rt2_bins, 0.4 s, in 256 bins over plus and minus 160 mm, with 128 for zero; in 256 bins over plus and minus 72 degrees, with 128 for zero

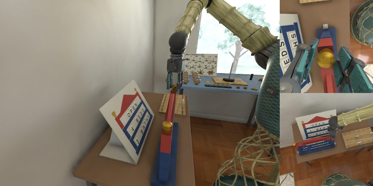R 579 -126 261, 0 -1 -100, -85 53 -1, 41. Camera 670 581 515, 13 -91 -39, -99 -13 -2

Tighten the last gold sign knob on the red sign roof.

0 128 128 128 129 129 211 162
